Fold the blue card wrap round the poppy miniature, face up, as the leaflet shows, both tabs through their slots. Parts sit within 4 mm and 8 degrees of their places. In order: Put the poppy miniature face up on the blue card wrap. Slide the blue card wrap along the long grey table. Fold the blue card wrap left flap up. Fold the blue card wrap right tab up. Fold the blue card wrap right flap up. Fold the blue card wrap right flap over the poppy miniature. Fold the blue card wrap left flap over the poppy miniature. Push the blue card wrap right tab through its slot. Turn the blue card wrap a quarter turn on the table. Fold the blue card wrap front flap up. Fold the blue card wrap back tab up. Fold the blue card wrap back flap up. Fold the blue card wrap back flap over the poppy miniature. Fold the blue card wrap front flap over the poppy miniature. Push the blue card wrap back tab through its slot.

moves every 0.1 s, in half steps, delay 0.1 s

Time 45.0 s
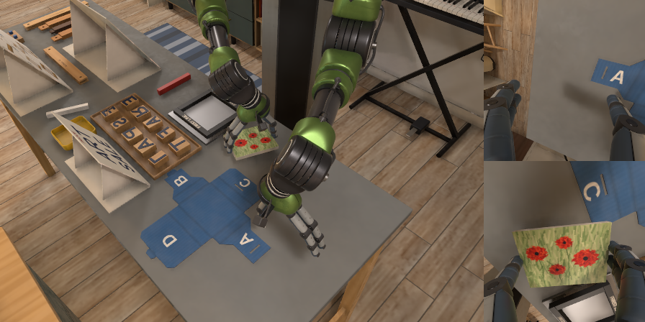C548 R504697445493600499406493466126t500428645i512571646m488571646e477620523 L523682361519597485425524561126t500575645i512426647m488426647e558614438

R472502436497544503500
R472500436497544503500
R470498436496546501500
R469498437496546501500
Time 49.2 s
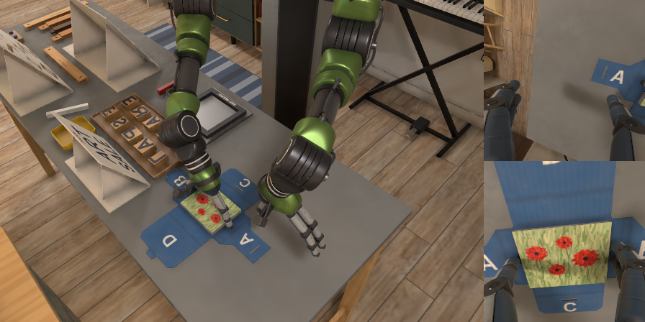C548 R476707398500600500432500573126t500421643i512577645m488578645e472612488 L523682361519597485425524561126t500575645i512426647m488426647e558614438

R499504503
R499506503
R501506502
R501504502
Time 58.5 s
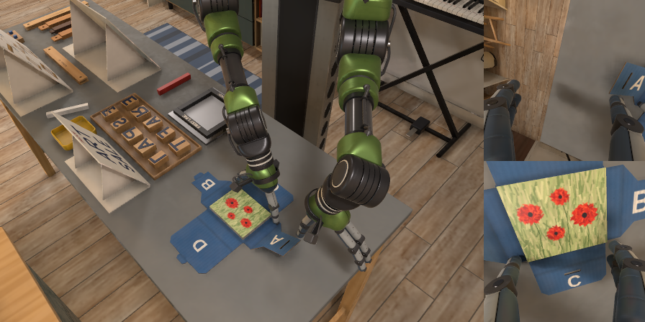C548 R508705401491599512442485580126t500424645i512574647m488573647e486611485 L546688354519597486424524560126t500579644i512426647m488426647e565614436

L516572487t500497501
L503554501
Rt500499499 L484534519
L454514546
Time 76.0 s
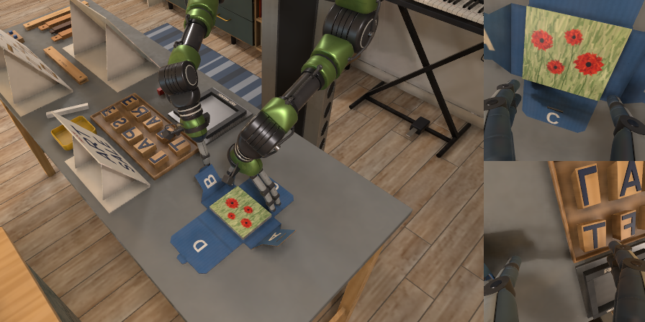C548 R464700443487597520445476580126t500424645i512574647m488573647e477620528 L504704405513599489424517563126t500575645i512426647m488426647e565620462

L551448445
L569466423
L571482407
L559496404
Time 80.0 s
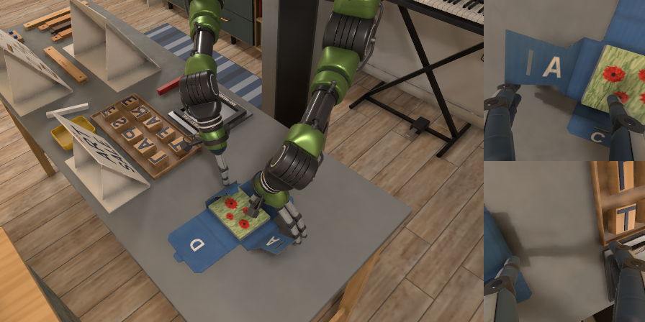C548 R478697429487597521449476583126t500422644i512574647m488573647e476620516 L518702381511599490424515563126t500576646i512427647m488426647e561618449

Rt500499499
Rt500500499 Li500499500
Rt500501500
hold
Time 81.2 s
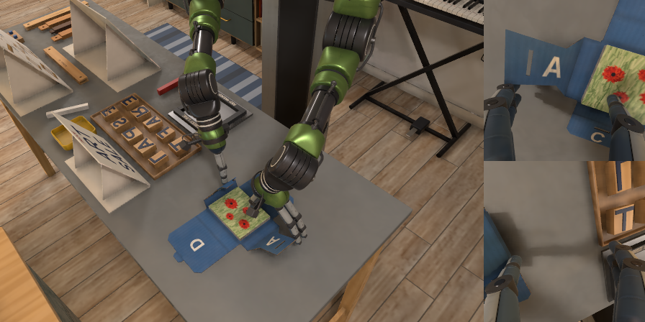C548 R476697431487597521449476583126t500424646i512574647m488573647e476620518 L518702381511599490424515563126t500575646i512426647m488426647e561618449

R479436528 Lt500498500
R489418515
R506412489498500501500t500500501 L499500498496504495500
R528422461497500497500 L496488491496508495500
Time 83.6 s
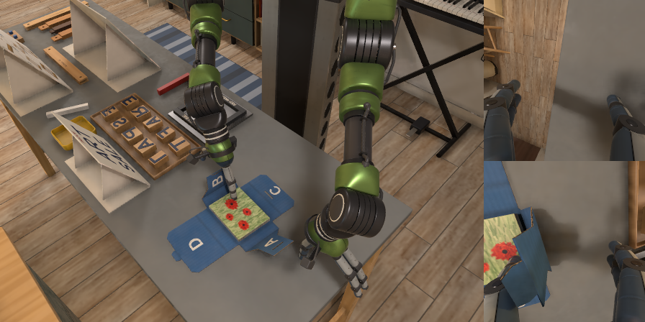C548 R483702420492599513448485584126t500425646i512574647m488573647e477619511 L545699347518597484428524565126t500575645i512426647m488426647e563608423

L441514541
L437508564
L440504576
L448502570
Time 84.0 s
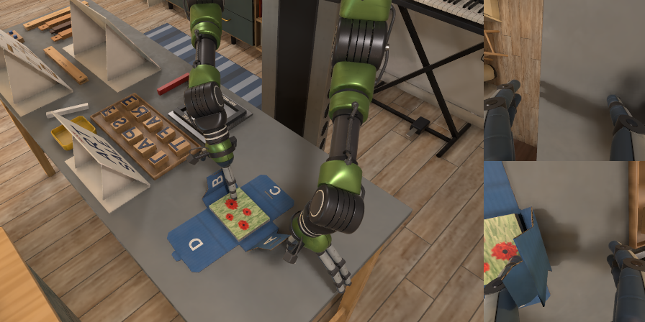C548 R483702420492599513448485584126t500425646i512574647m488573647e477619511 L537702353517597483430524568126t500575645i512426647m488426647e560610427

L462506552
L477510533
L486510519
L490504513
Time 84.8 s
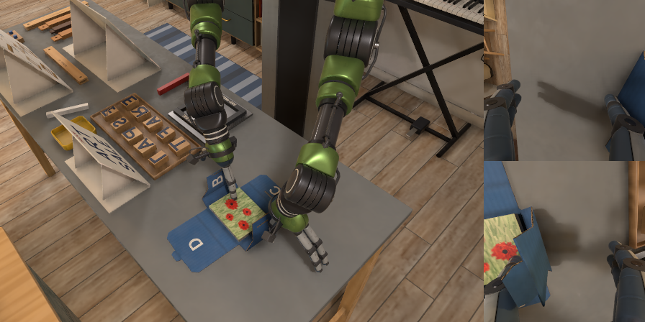C548 R483702420492599513448485584126t500425646i512574647m488573647e477619511 L528703364517597483430524568126t500572647i512426647m488426647e559614437

L496486506t500506498
L495486509t500506498
Rt500499500 L495486509t500506498
L494486511t500507497
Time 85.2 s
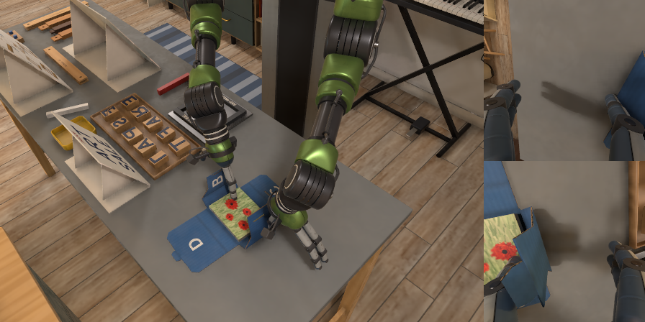C548 R483702420492599513448485584126t500425645i512574647m488573647e477619510 L528701364517597483431524568126t500572647i512426647m488426647e559615438

L492488512
L493490514500500500500t500507496
L491492514
L491492514t500507496
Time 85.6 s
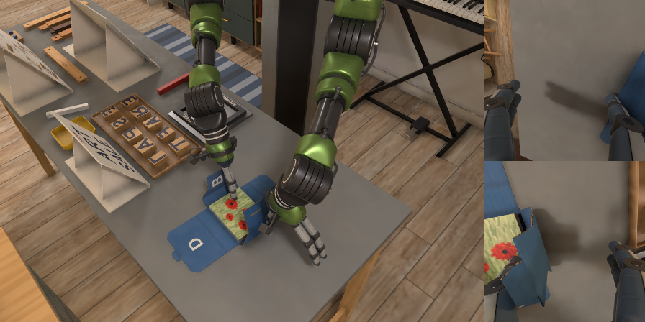C548 R483702420492599513448485584126t500425645i512574647m488573647e477619510 L527698366517597483430524568126t500574646i512426647m488426647e560615440

L495486509
L499480503
L499476503t500503499
L495480509t500501500
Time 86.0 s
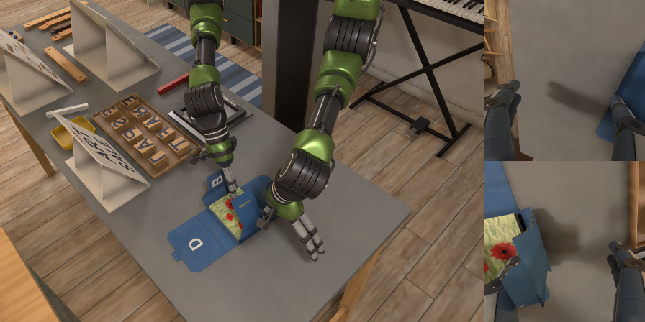C548 R483702420492599513448485584126t500425645i512574647m488573647e477619510 L526696367517597483431524568126t500578643i512426647m488426647e560616442

L489490515
L487498520t500499501
L487506520t500499501
R500506504 L486512519t500498501
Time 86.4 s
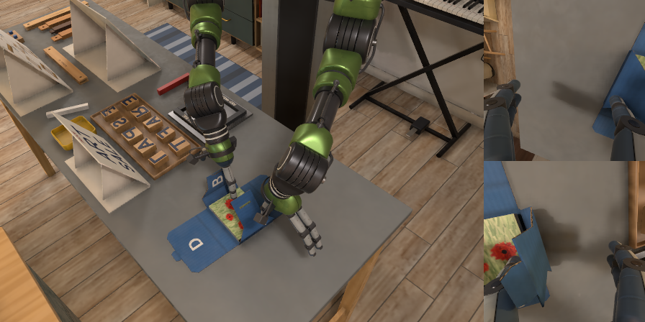C548 R483702420492599513448485584126t500425645i512574647m488573647e477619510 L524694369517597483431524568126t500579644i512426647m488426647e560616444

R501496504505504502500 L489516515t500498501
R501480504505508502500 L494516511
R502454506 L498512505t500499500
R500430506 L501510502
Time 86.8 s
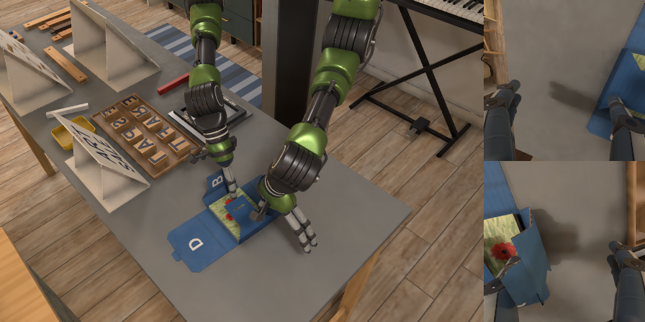C548 R483701420492599514450484585126t500424645i512574647m488573647e477619511 L522696372517597483430524568126t500576645i512426647m488426647e560617445

R497408510t500501500 Lt500499500
R492396512 Lt500499501
R481404529503500501500
R466422550506500504500 Lt500498501
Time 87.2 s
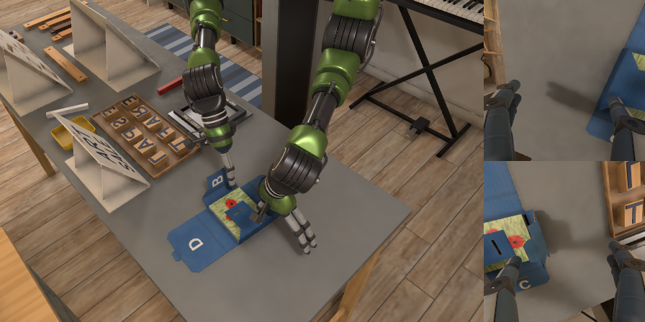C548 R483687421492599515451483586126t500425645i512574647m488573647e477620514 L522697372517597483430524568126t500576645i512426647m488426647e560617445

R453450572509500505500
R445478584510500504500
R456522573509500505500
R472556548
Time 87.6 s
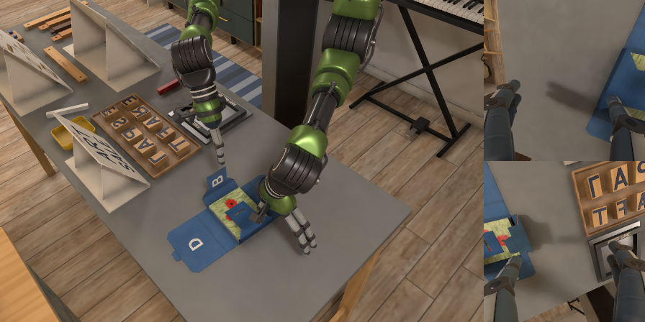C548 R475677432490598518452479585126t500425645i512574647m488573647e476620523 L522697372517597484430523568126t500575646i512426647m488426647e560617445

R496572510503500503500
R513566484
R517542478
Lt500501500
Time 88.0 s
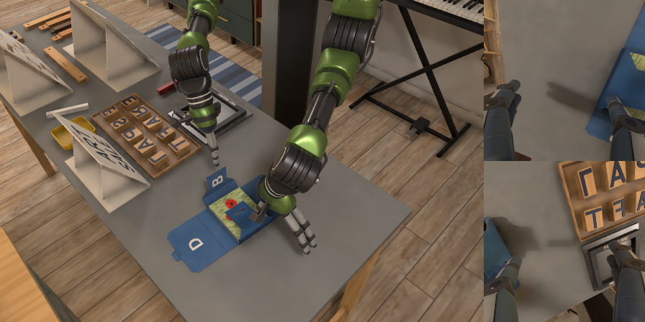C548 R473687436488597521452476585126t500425645i512574647m488573647e476620525 L522697372517597483430523568126t500574646i512426647m488426647e560617445

hold
hold
hold
L500506504501500502500
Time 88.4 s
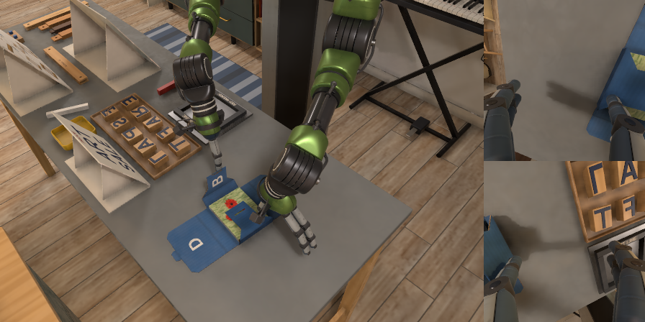C548 R474689434488597521452476584126t500425645i512574647m488573647e476620523 L522697371516597484430523568126t500575646i512426647m488426647e560617445

L500508504503500503500t500501499
L498508505503500503500
L498506507
hold
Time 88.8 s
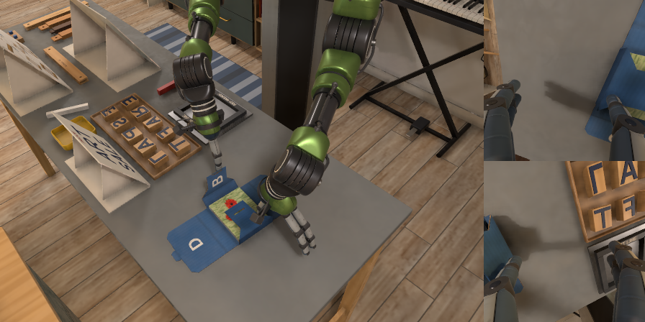C548 R474689435488597521452476584126t500425645i512574647m488573647e476620524 L522698372514598486430520568126t500575646i512426647m488426647e560616444

hold
hold
hold
hold
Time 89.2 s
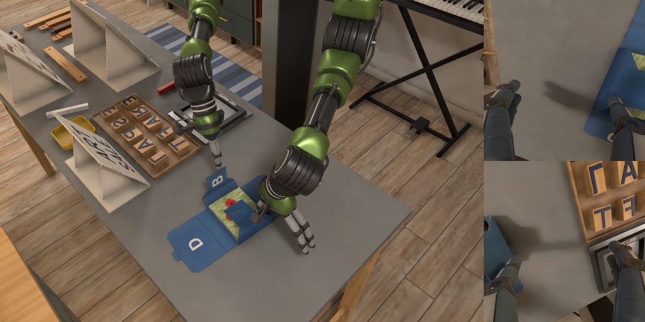C548 R474689435488597521452476585126t500425645i512574647m488573647e476620524 L521698372514598486430520569126t500576645i512426647m488426647e560616444

Lt500499501
R502500499
R519496477 L501500502496500495500
R540490450 L502498499493500494500t500498501
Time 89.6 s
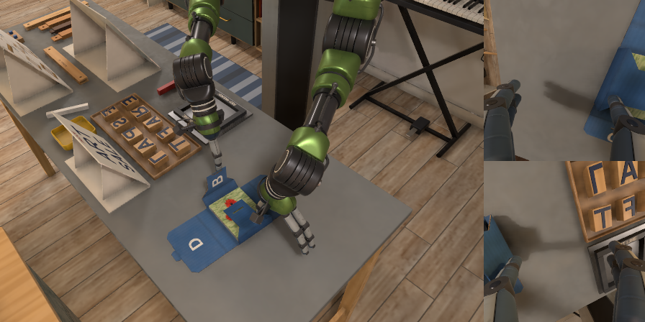C548 R474689434488597521452476584126t500425645i512574647m488573647e476620523 L521698372514598486430520569126t500576645i512426647m488426647e560616444

R546498443 L502498499493500494500
R536512456
R521528477497500497500 Lt500497501
R510538492489500494500
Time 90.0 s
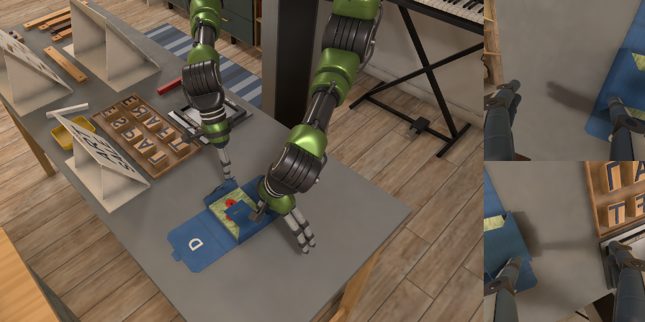C548 R480689426488597521452476584126t500425645i512574647m488573647e477620515 L522697372516597484431523568126t500576645i512426647m488426647e560617445

R501540502486500491500
R496536510486500491500
R493526509489500494500t500500501
R495518509492500497500
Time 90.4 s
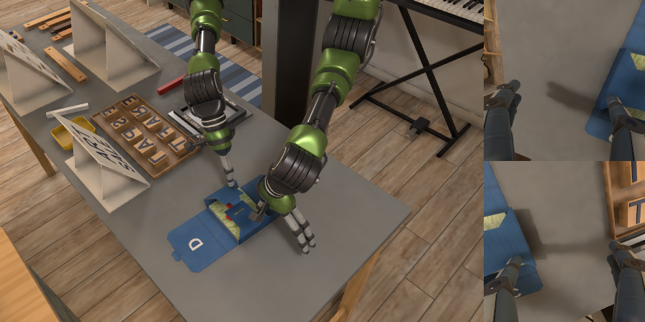C548 R482696425492599515451483586126t500425645i512574647m488573647e477620517 L522697372516597484431523568126t500574646i512426647m488426647e560617445

R498512505495500498500
R499508503
R502506499
R503502497 Lt500500499
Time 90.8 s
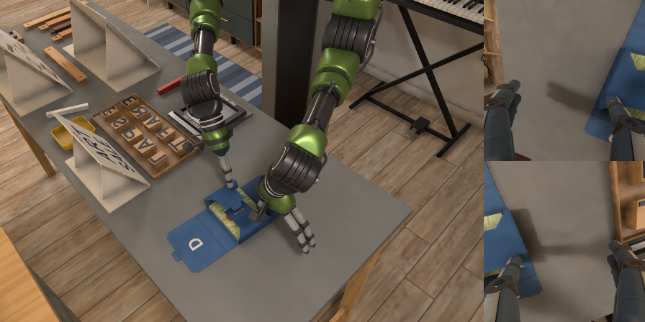C548 R481698426494599511451488586126t500424646i512574647m488573647e476620519 L522697372516597484430523568126t500574646i512426647m488426647e560617445

R507500495t500501500 Lt500501500
R506498493
R506498493
R506498493
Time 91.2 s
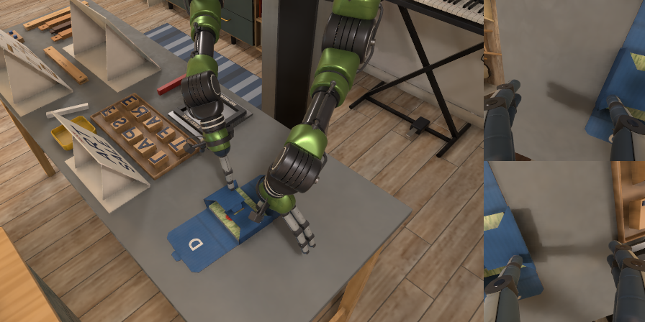C548 R482699425494599510451488586126t500426646i512574647m488573647e476620518 L522697372516597484430523568126t500575646i512426647m488426647e560617445

R506498493 L501500502
R506498493
R507500495t500499499 L501498502t500499500
R507500495 L501496502
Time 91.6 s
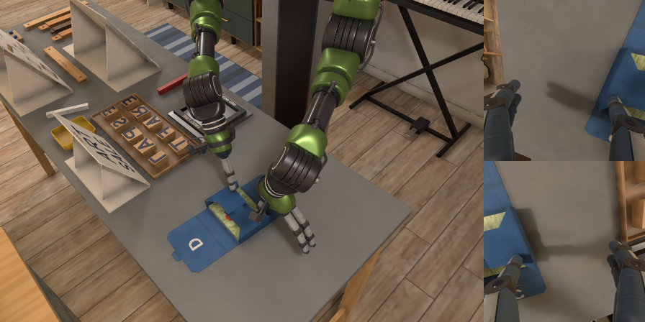C548 R483698423494599511451488586126t500426646i512574647m488573647e477620517 L522697372516597484430523568126t500576646i512426647m488426647e560617445

hold
L501496502
Rt500499500 L501496502499500498500
L501498502
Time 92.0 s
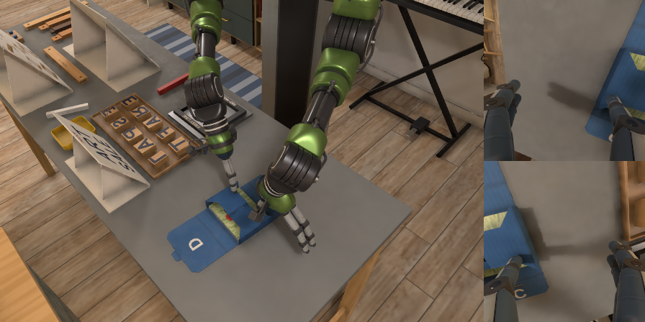C548 R483698423494599511451488586126t500425645i512574647m488573647e477620516 L522697372517597483431524568126t500575646i512426647m488426647e560617445

hold
hold
hold
R502500499
Lt500501500
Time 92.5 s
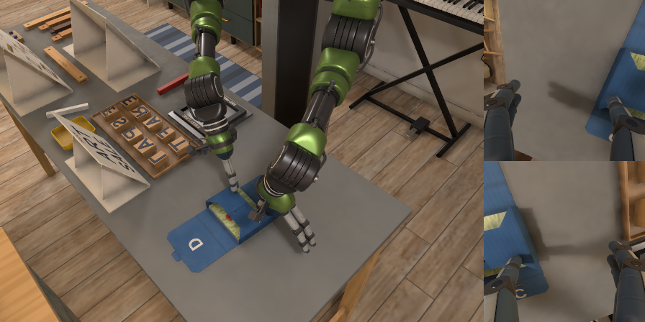C548 R484698423494599510451488586126t500425645i512574647m488573647e477620516 L522697372517597483431524568126t500575646i512426647m488426647e560617445

R502500499 L500500504
hold
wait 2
R501494502 L501494502
R497488503 L499488498t500501499
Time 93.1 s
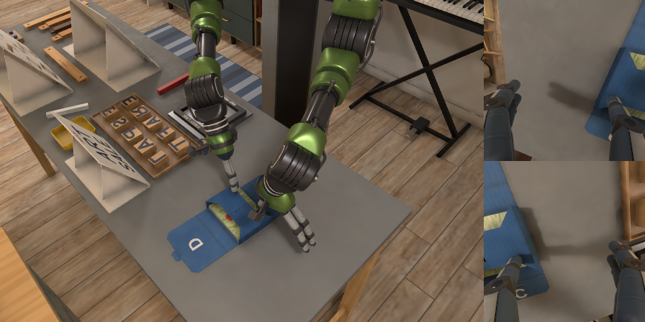C548 R484698422494599511451488586126t500425645i512574647m488573647e477620516 L522697372517597483431524568126t500575646i512426647m488426647e560617446

R481484507506500504500 L502486482
R463484515511502506500 L500490463
R447492519516502509500 L501500448
R442502521516500509500 L501514448
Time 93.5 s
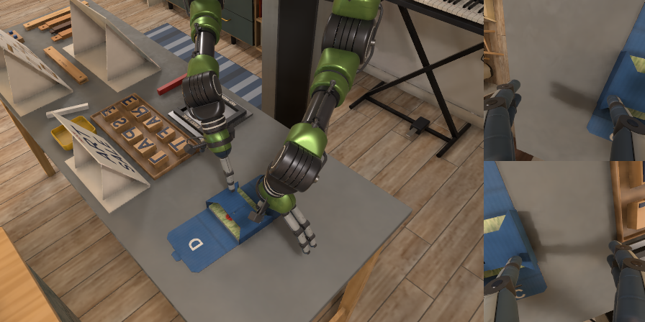C548 R481696423493599513451485586126t500425645i512574647m488573647e476620515 L522695370517597483431524568126t500576645i512426647m488426647e559616443

R459520516512500508500 L500526463
R480532508 L498534484
R498534501 L496532501
R507526495 L494524511
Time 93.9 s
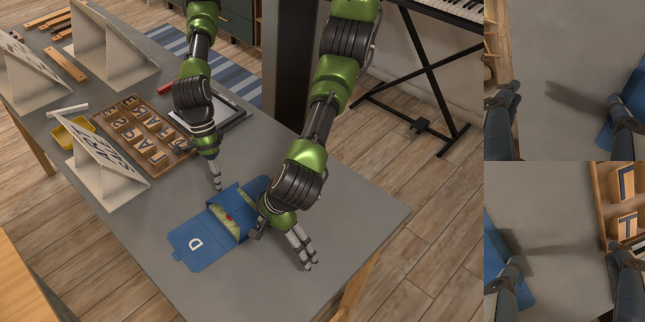C548 R473699426489597521453476585126t500425645i512574647m488573647e476619513 L522699362517597483431524568126t500576645i512426647m488426647e557613435

R510514492500500500500 L493512514
R508506493 L492504512
R507502497 L492500507
R508500503 L492500501
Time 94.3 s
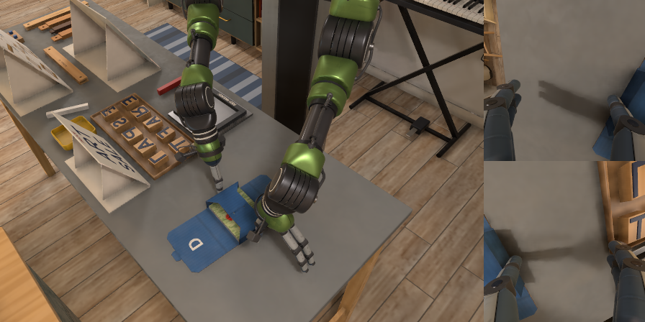C548 R474702425488597521453476585126t500425645i512574647m488573647e476619510 L521702364517597483431524568126t500576645i512426647m488426647e556613435

R511498506 L491498495
R514498509 L488498492
R520498512 L485498489t500501500
R524500512 L480498488
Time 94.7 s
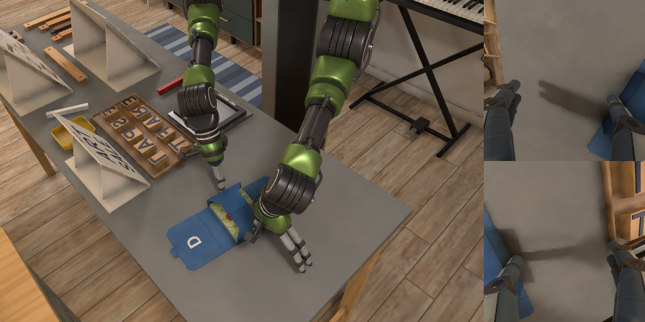C548 R476703425488597521453476585126t500425646i512574647m488573647e476619511 L519702363517597483431524568126t500575645i512426647m488426647e555612434

R528500510 L478498487
R532498509 L474498489
R533498508 L472498490
R537498507 L469498493
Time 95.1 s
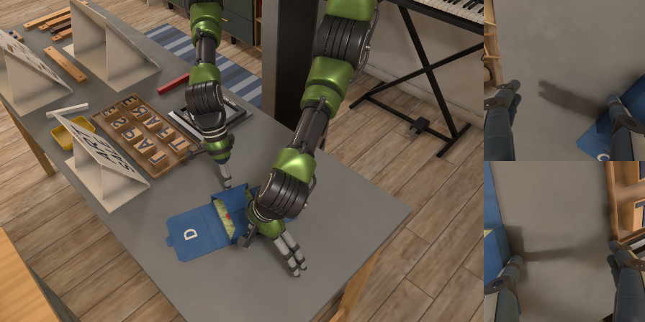C548 R481703427488597521453476585126t500425646i512574647m488573647e477619513 L515703360517597483431524568126t500575646i512426647m488426647e552610430

R536498503 L470498495
R538498502 L469498497
R538498498 L468496500
R537498496t500498499 L469498504
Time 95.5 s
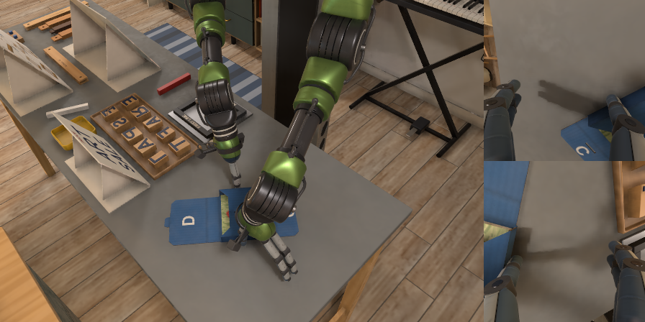C548 R487703427488597521453475585126t500426646i512574647m488573647e478619513 L510703359517597483431524568126t500575646i512426647m488426647e548607426

R536498494 L468498506
R534498493 L470498510
R533500491 L468498513t500502499
R529500491t500498499 L471498514
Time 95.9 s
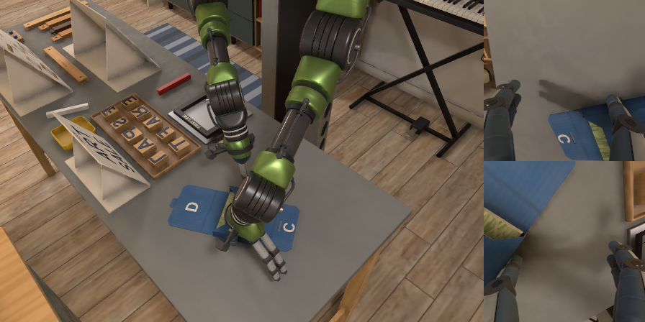C548 R493702426488597521453475585126t500425646i512574647m488573647e479619511 L504703359517597483431524568126t500575646i512426647m488426647e545605424

R526498490 L474496515
R523498489t500498499 L476496516
R521498487 L481498516
R517498489 L483498516
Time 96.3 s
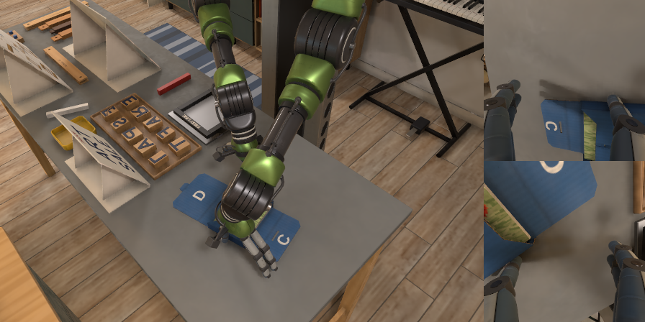C548 R498703424488597521453476585126t500425645i512574647m488573647e480619508 L499703361517597483431524568126t500576645i512426647m488426647e543604424

R514498492 L488498513
R511498496t500499500 L491496510
R512496504 L489494500
R513488512 L486486491t500499500
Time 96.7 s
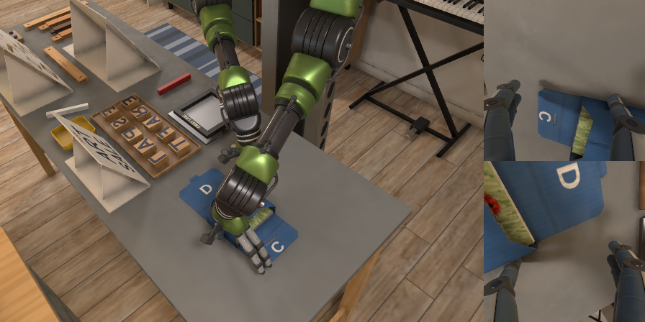C548 R501702422488597521453475585126t500424645i512574647m488573647e481618506 L497703363517597483430524568126t500576645i512426647m488426647e542604425

R513462516 L487460488
R508440514t500501500 L493438492
R504446509 L497446499
L501468502
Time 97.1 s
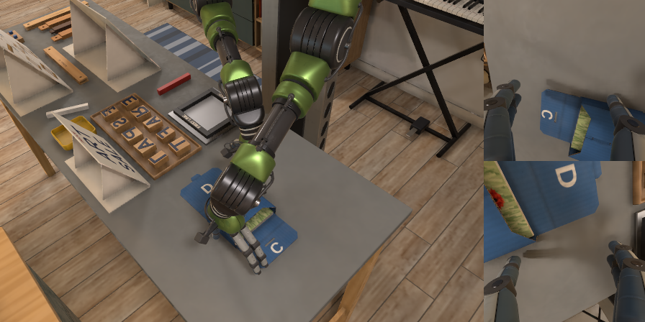C548 R503697424488597521453476585126t500424645i512574647m488573647e481619509 L494697361517597483431524568126t500575645i512426647m488426647e541604425

hold
R500498500
hold
hold
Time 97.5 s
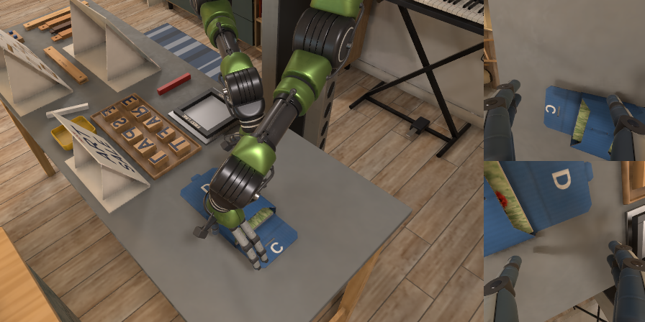C548 R503694424488597521453476585126t500424645i512574647m488573647e481619510 L495693361517597483431524568126t500575645i512426647m488426647e542605426

hold
L530496501500496500500
R502498499 L563494496500492500500
R501498476497496499500 L595492495500488500500
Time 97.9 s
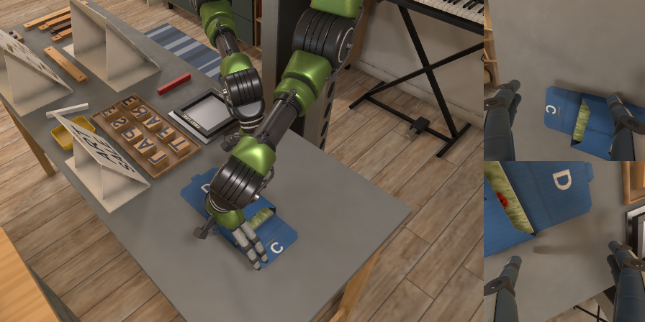C548 R503694424488597521453476585126t500424645i512574647m488573647e481619510 L495693361517597483430524568126t500575645i512426647m488426647e543606426

R503496449495492498500 L609492493500488500500
R503496421491486495500 L616496495500490500500
R506498407491486495500 L618502498499492498500
R511512408491488495500 L618508505
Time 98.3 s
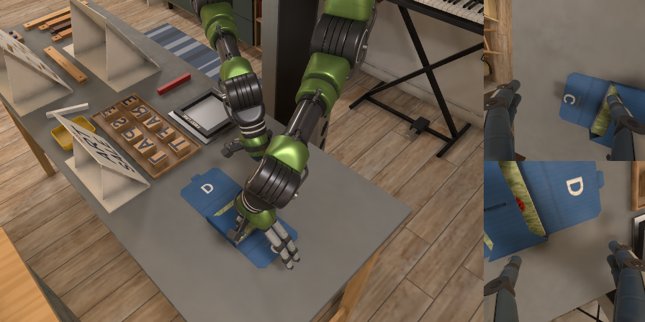C548 R503693417489598519449478583126t500424645i512574647m488573647e482618504 L513692359518597485426524563126t500575645i512426647m488426647e553611432

R517526418494492496500 L618514509
R515542447 L618518509
R511550474 L611522508
R506546493 L589532497
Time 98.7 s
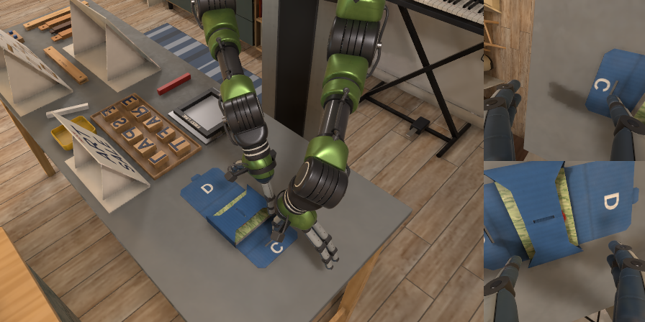C548 R506698402490598515444482581126t500424645i512574647m488573647e484612488 L534695360519597485425524561126t500575645i512426647m488426647e561615438

R503536501 L560538489
R498524501 L529538493
R499516503 L508530499
L495518509
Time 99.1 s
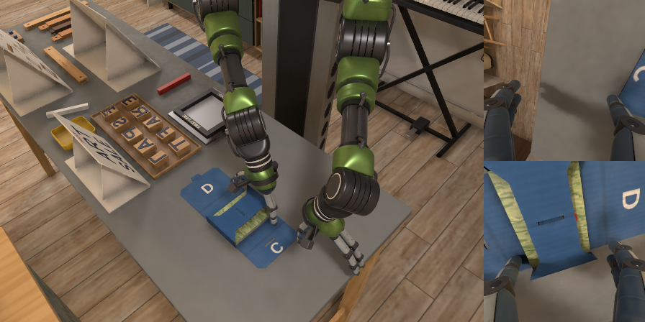C548 R507705400490598515444483581126t500424645i512574647m488573647e486610483 L546701359519597485425524561126t500575645i512426647m488426647e565615437

L490510513
R498506505 L488502513
Rt500500501 L492500512
L495500509
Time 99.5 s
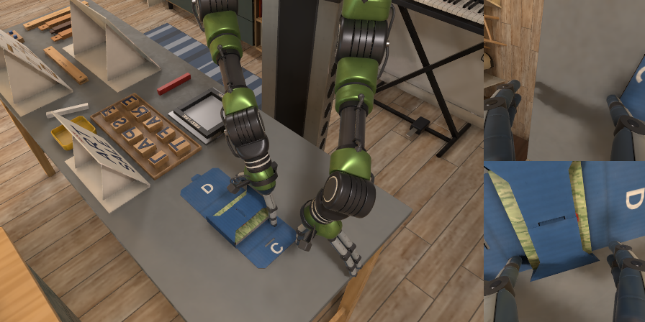C548 R507705400491599513443485581126t500425645i512574647m488573647e485610484 L545704360519597485425524561126t500575645i512426647m488426647e564615437

Lt500501500
Lt500502500
hold
Rt500499499 Lt500503499
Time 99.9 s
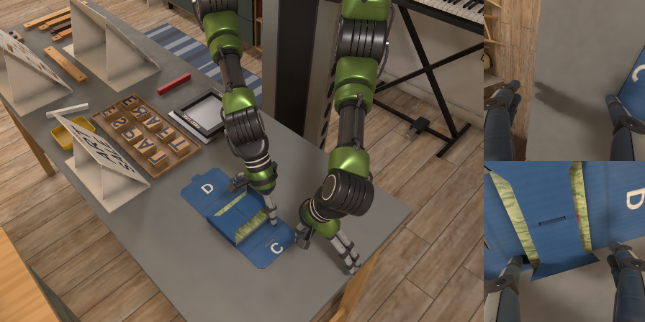C548 R507705400492599512443485581126t500425646i512574647m488573647e485610484 L545703361519597485425524561126t500573646i512426647m488426647e564615438

Lt500504498
L499498503
L497494503t500505498
Rt500499499 L498488505
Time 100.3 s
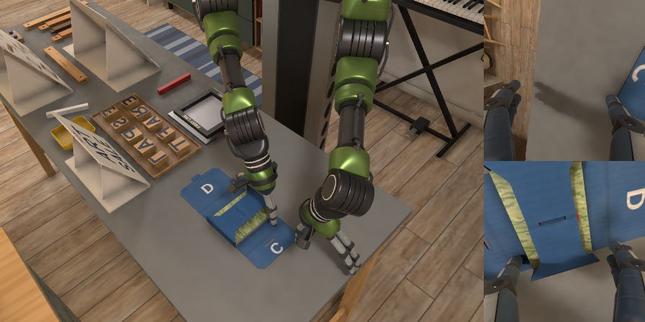C548 R507705400492599512443485581126t500425646i512574647m488573647e485610484 L545703361519597485425524561126t500573646i512426647m488426647e564615438

L496484506t500505498
L496478506
L495474509t500506497
L491472510
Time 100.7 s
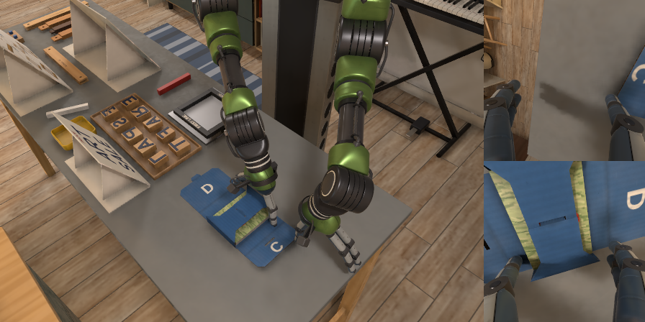C548 R507705400492599513443485581126t500425645i512574647m488573647e485610484 L545701361519597484425525561126t500573647i512426647m488426647e564615439

L488468513
L486466514t500499500
L484468519t500497501
L481472523
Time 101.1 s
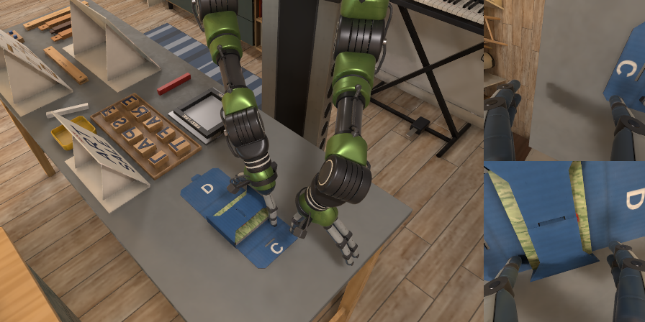C548 R507705400491599513443485581126t500424645i512574647m488573647e485610484 L543695363519597485425525561126t500578644i512426647m488426647e565616442

L479476523t500498501
Rt500500501 L483484517
hold
hold
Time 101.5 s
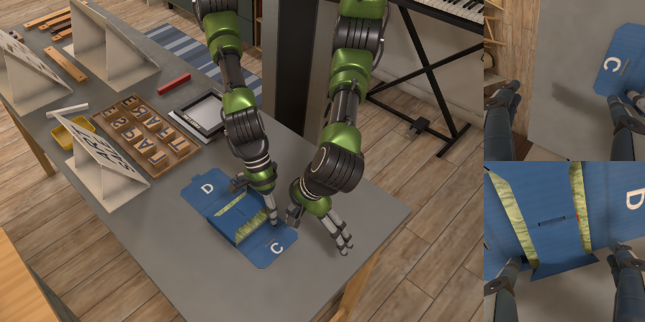C548 R507705400491599513443485581126t500425645i512574647m488573647e485610484 L539692366519597485425525561126t500575645i512426647m488426647e565617446

hold
hold
L517496483
L534496465
L545508452
